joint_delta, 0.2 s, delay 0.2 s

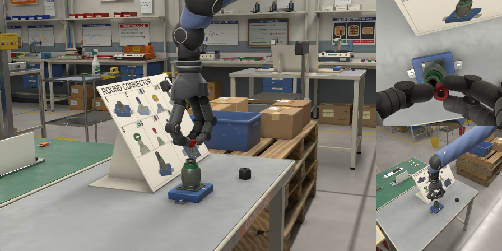R joints 127 13 -124 106 -57 28 -84, 711 24 976, -1 0 -100, -10 -99 0, 11, tips 0 -19 158, 15 14 160, -15 16 160. Torso joints 596. Camera 80 1022 1246, 53 -83 -19, -84 -54 -2

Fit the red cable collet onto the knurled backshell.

R490488505500504491499489t500502499i500497499m500498499
